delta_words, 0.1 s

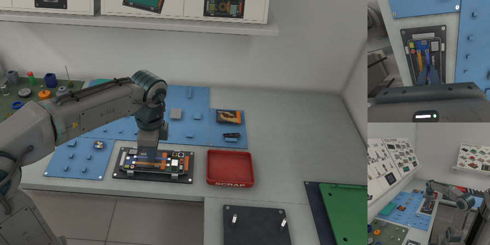R -68 635 559, 0 100 0, 7 0 100, 7. Base. Camera 666, 2 67 74, 100 -3 0

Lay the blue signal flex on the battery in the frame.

R down 1 close 1 B500500500
